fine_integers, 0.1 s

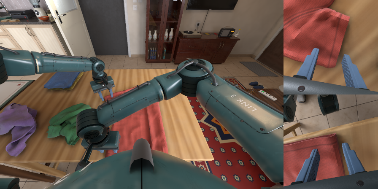R 250 132 828, 1 0 -100, 0 100 0, 44. L 540 207 831, 0 0 -100, -50 86 0, 45. Base. Head 0 45. Camera 111 0 1280, 71 0 -71, 0 -100 0
25019,13205,82772,-17,31335,-41,4374,54000,20687,83108,-8157,30290,-24,4455,0,0,0,-3,7866

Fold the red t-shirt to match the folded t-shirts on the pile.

25020,13205,82473,-17,31335,-48,4374,54000,20687,82809,-8156,30290,-28,4455,-6,-2,0,-3,7874
